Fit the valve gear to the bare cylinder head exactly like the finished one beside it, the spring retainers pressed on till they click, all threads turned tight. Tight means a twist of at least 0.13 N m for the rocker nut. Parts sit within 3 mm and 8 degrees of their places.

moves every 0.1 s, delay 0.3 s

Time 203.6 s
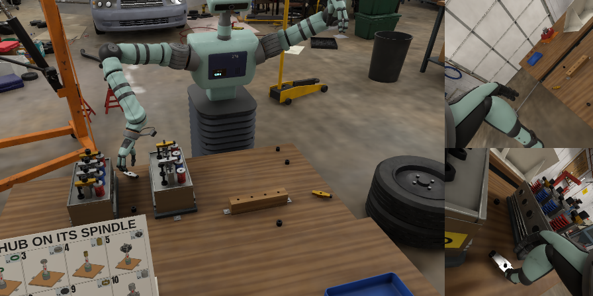C532 R405696527500600500451500413031t513518604i520561605m505561605e386601594 L605574581500600500473500596081t513510603i518411604m503410605e624577654

hold
hold
hold
R500498500
hold
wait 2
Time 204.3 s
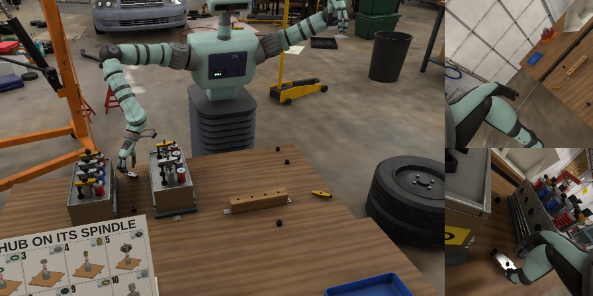C532 R406697527500600500450500413031t513518604i520561605m505561605e386602593 L605573581500600500473500596081t513510603i518411604m503410605e624577655

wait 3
R499505501500499500500
R499512501500498500500
R500512501500498500500
R500509500t500502500i500499500m500497500
R500504501t500504500i500497500m500495500
R500501501t500504500
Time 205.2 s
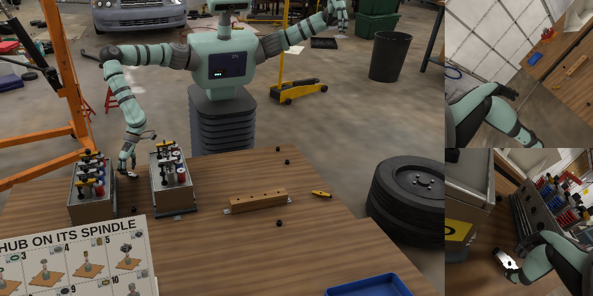C532 R405700527500600500452500412031t513518604i520561605m505561605e387603592 L605573581500600500473500596081t513510603i518411604m503410605e624577655

R500499501t500504500i500497500m500495500
Rt500503500i500497500m500495500
Rt500503500i500497501m500495500
Rt500499500i500497501m501500500
Ri500496500
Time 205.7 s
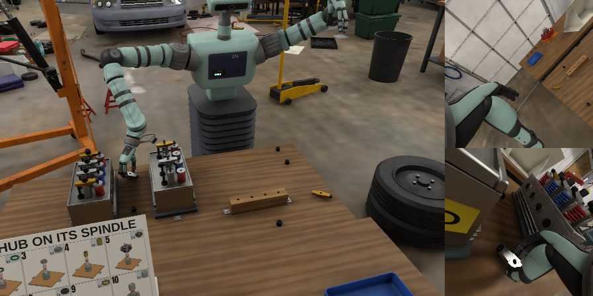C532 R405703527500600500453500412023t513521604i520558605m505556605e388605590 L605573581500600500473500596081t513510603i518411604m503410605e624577655

Ri500494500m500501500
Ri500494500
Rt501508499i499497499m499496499
Rt501516496i499496498m500493497
Rt502522494i498493497m500490496
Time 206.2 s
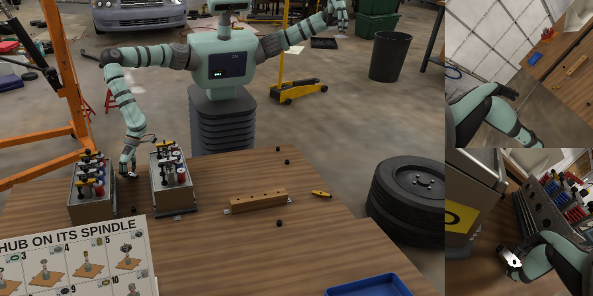C532 R405703527500600500453500412021t513521604i520553606m506555605e388605590 L605573581500600500473500596081t513510603i518411604m503410605e624577655

Rt502519494i498491497m500492497
R500496501t502519494i498490496m499491496
R501488501
R502478500500499500500
R506465499500497500500
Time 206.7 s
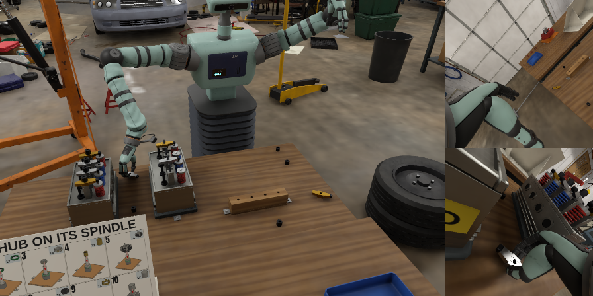C532 R405703527500600500453500412017t513523604i520553605m506553605e388605590 L605573581500600500473500596081t513510603i518411604m503410605e624577655

R510454497500496500500e494484515
R512449496500495500500e495484515
R514448495500493500500
R517450493500492500500
R520451491500491500500
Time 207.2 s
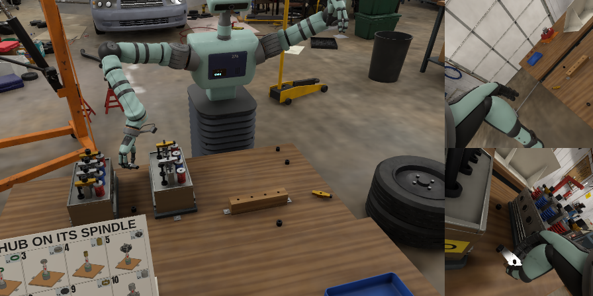C532 R408689526500600500456500410017t513523604i519553605m505553605e385599596 L605573581500600500473500596081t513510603i518411604m503410605e624577655

R525454489500488500500
R530459487500486500500
R534470486500485500500
R537480485500484500500
R538489484499483500500e518492478
